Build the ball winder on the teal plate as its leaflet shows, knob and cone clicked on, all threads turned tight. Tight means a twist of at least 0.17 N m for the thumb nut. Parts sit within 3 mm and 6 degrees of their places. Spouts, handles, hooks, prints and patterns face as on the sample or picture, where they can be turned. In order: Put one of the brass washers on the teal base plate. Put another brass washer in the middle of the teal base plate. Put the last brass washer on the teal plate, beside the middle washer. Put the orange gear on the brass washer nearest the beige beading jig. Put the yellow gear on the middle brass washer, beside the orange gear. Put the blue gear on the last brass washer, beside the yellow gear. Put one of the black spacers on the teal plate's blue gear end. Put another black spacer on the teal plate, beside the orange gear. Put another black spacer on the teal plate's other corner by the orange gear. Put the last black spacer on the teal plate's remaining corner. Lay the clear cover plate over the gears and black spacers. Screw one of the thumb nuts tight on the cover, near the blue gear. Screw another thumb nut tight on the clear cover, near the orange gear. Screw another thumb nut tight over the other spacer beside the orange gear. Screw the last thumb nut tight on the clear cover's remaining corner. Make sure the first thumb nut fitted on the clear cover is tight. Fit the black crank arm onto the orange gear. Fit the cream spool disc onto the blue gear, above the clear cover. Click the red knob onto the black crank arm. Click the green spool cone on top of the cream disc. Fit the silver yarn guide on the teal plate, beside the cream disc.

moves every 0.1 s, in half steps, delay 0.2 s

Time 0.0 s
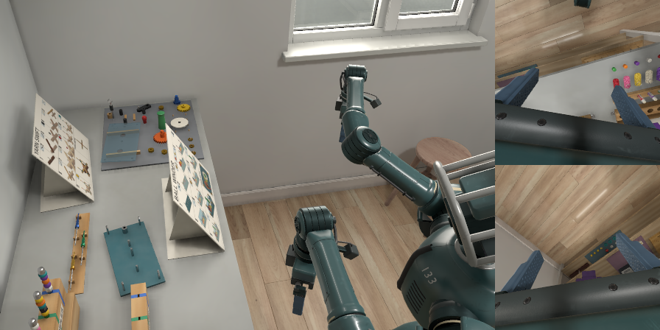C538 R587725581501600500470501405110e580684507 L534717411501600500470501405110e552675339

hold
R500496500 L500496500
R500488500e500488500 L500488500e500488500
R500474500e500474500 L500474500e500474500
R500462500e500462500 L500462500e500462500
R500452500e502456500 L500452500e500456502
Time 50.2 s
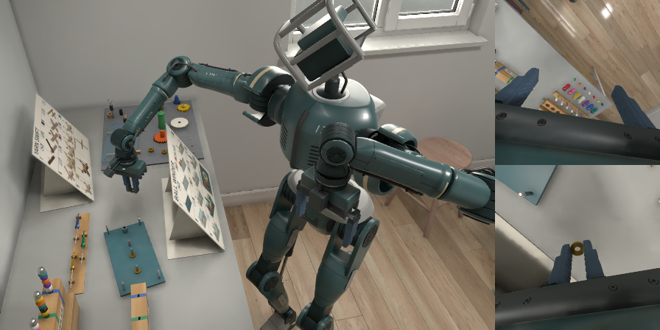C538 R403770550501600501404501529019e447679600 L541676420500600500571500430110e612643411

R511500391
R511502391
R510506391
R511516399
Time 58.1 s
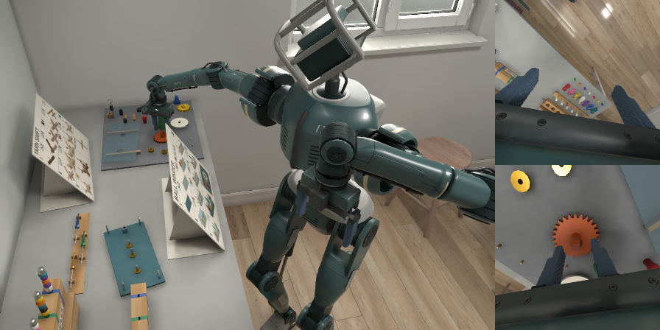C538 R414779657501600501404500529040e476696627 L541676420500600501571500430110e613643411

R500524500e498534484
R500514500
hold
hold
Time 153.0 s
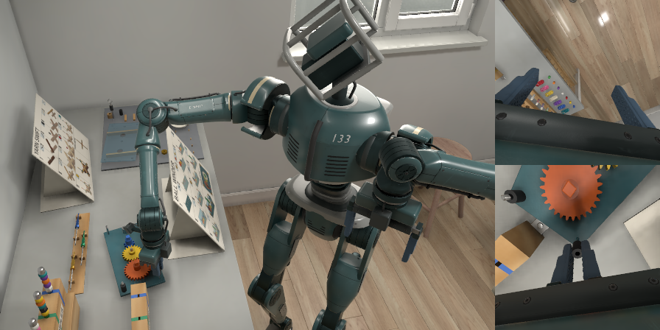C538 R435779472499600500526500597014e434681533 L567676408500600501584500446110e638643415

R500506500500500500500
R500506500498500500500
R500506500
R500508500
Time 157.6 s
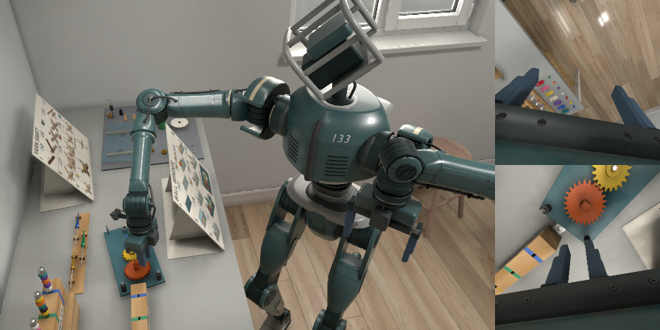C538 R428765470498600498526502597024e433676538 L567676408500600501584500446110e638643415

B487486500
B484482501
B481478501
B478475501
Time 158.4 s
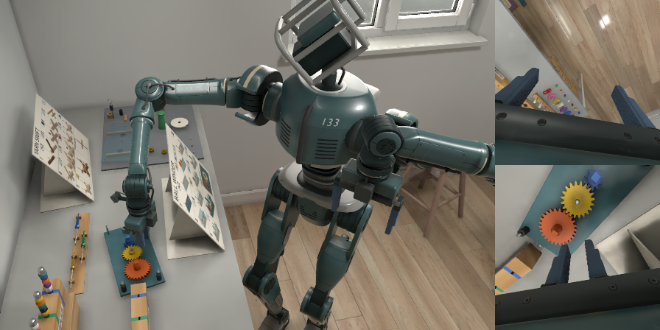C538 R423765490498600498526502597024e429676555 L562676428500600501585500447110e634643433

B467463501
B466462501
B464461501
B464460501
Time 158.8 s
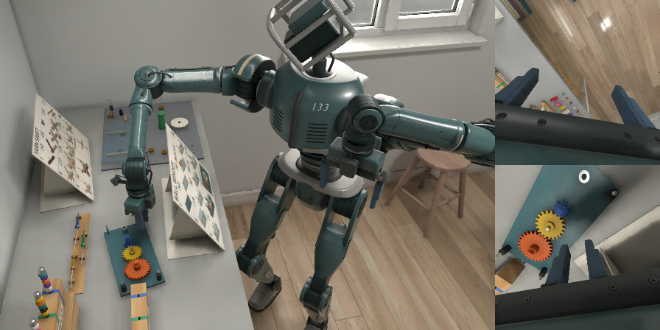C538 R419765509498600498525502597024e425676574 L558676448500600501585500447110e630643452

B463460501
B463460501
B463460501
B464460501
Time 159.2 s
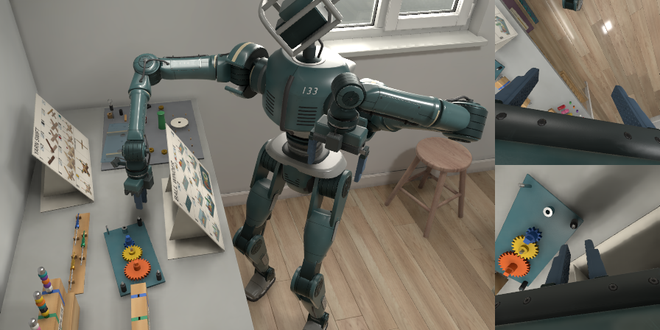C538 R414765530498600498525502597024e419676595 L553676470500600501585500447110e625643474

B465461501
B467463500
B468464500
B469466501
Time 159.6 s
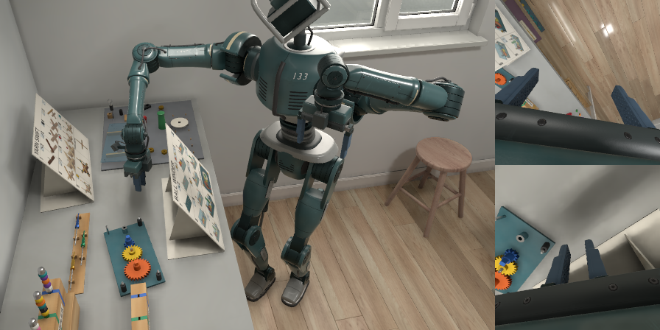C538 R409765552498600498525502597024e414676617 L548675492500600501585500447110e621643496

B471468501
B474471501
B476474500
B479477501
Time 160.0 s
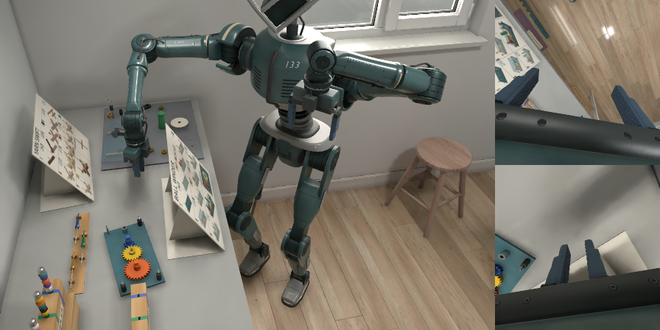C538 R405764570498600498525502597024e410676635 L544675510500600500585500447110e616643515

B482480500
B485483500
B488487500
B492491501
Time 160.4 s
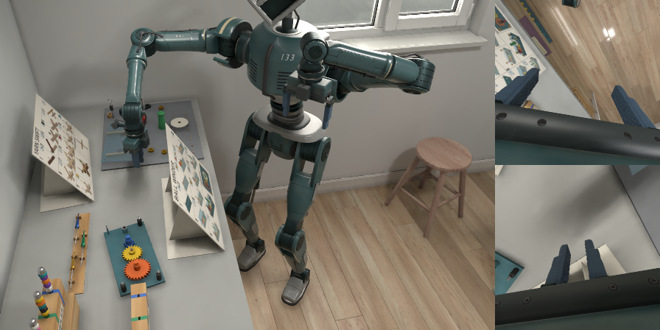C538 R402764582498600498525502597024e406676648 L541675522500600500585500448110e613643528

B495495500
hold
hold
hold
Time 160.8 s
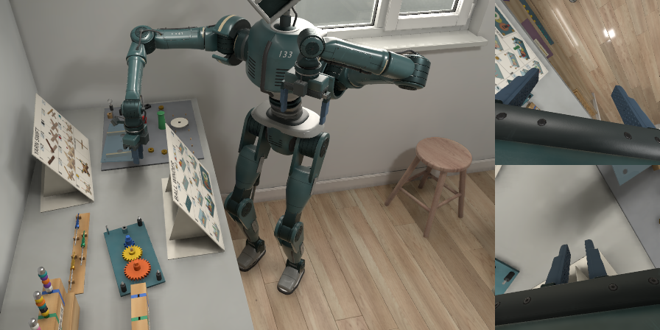C538 R401765587498600498524502597024e405676654 L540676527500600501585500448110e612643534

hold
hold
R490498528500494500511e498508531 Le496510501
R478494556500486500500
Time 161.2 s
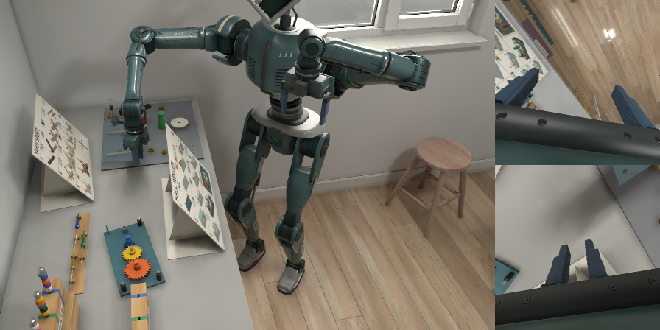C538 R401765586498600498525502597024e405676654 L540676526500600501585500448110e612643534

R468492583500482500500
R461490595500478500500
R460494603502476500500
R460492603502476498500
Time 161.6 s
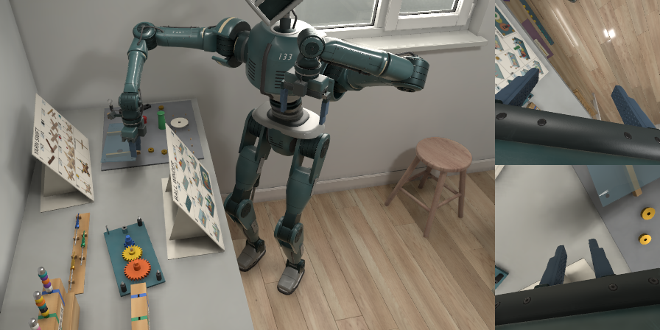C538 R396763599498600498515502599035e405677665 L540675526500600501585500447110e611644534

R460492603502476498500
R458490603502476500500
R458492601502474500500
R458492601500474500500
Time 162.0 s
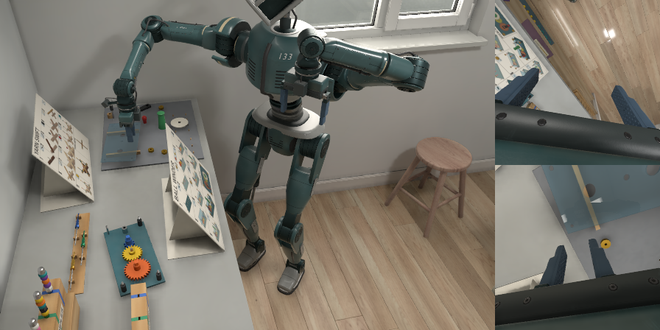C538 R388762621500600498497502600035e409678685 L540676526500600501585500448110e611644534

R458492603502476500500
R458492603502476500500
R460490603502476500500
R460492603502476500500e539516547
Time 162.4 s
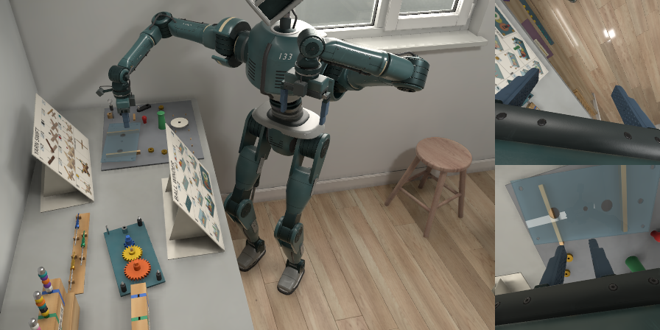C538 R380759642500600499480501598035e417680700 L540676526500600501585500448110e611644534

R458490603502474500500
R458492601500474500500
R458492603500476502500
R460492603502476502500
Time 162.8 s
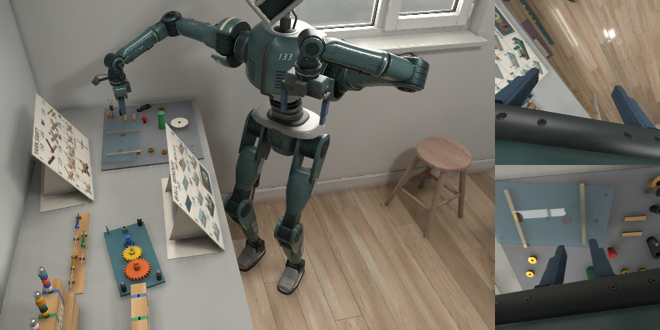C538 R371757664501600499462501593035e424682710 L540676526500600501585500448110e611644534

R458496603502474500500
R458506601502474500500e505506503
R461530593502476502500e497508496
R467554581502476502500
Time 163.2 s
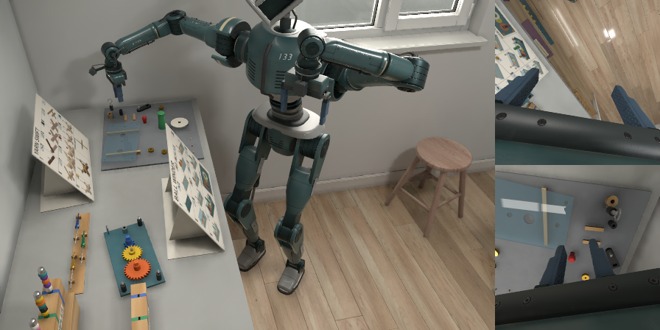C538 R363756686502600499447501585035e428683715 L540676526500600501585500448110e611644534

R478574556502476500500
R486582532500478500500
R494572515500484502500e464488461
R497552507500490502500
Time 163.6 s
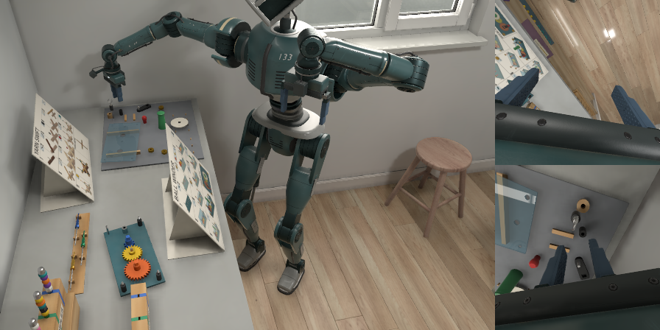C538 R358768701501600501433501574035e426683712 L540675526500600501585500448110e611644534

R500528500500494500500
hold
R500500500
hold
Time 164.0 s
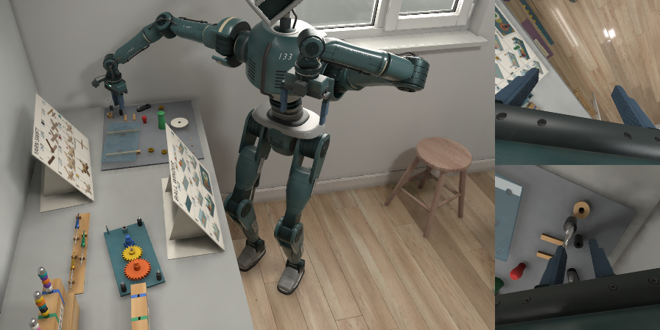C538 R357777702501600501428500569035e420682704 L540676526500600501585500448110e611644534

R500500500500498500500
R500506502502490500500
R503512504502482502500
R502514502500478502500
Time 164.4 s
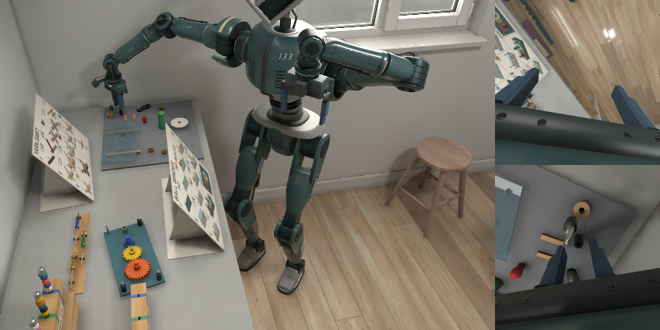C538 R357777702501600501427500569035e420682704 L540676526500600501585500448110e611644534

R502514502500478500500
R502518500500484500500
R502524502
R500522502
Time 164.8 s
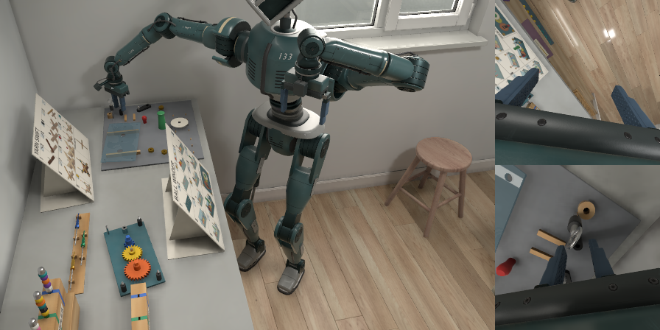C538 R357780703500600502418499557035e419682703 L540676526500600501585500448110e611644534

R498516500
hold
hold
R500500500
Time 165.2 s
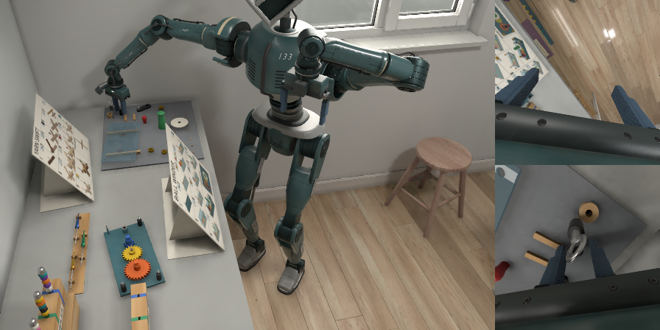C538 R357784703500600502417499555035e416682699 L540676526500600501585500448110e611644534

R500500500500500500466
hold
hold
hold
hold
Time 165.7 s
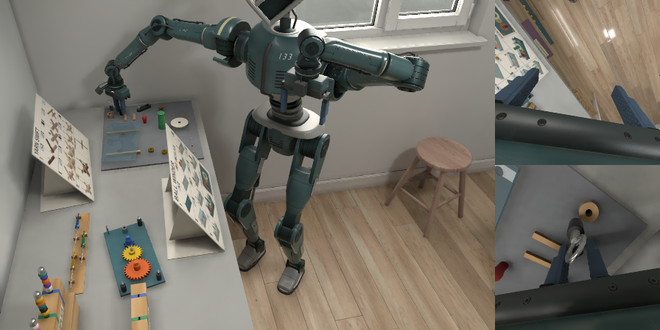C538 R357784703499600502417499556021e416682698 L540676526500600501585500448110e611644534

hold
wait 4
R500498500
hold
hold
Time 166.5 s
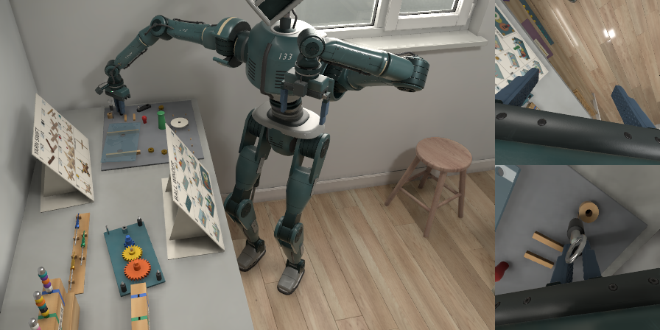C538 R357784703499600502417499556014e416682698 L540676526500600501585500448110e611644534

hold
R510476497500500498500
R519454493e539494563
R529448492e548490568
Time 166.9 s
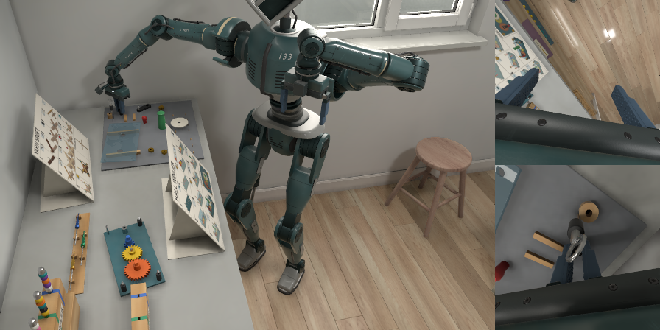C538 R357783703500600502417499555014e416682699 L540676526500600501585500448110e611644534

R531456491e544488554
R521474495500500500500e527494533
R508490499
hold
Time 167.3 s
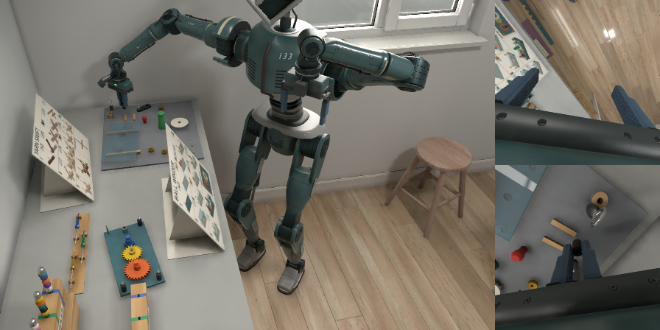C538 R363774701500600501417499556014e425680711 L540676526500600501585500448110e612644534

hold
R500500498
hold
B501501500
B505505500
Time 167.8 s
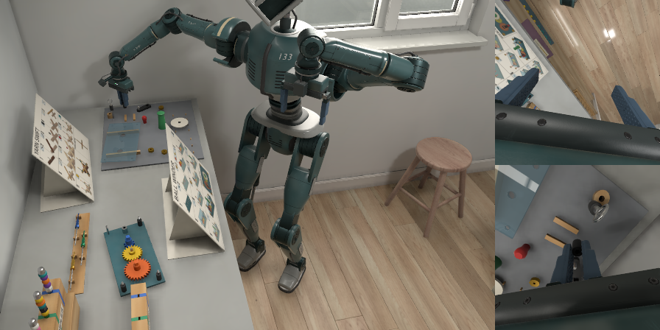C538 R364773701501600501417500556014e426680712 L540676526500600501585500448110e611644534

B510511500
B515517500
B520522500
B524527500
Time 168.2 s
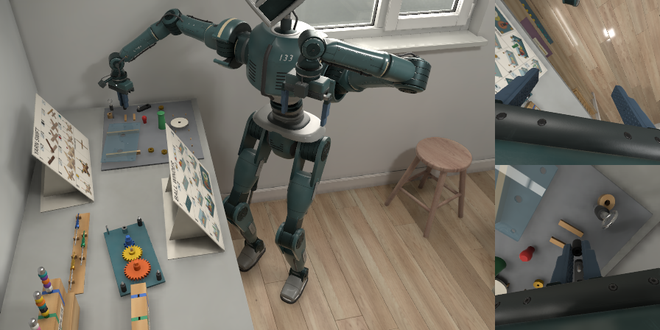C538 R364773697501600501417500556014e427680710 L541675523500600500585500448110e612644531

B528531499
B531534499
B533536500
R500500500 B534537500
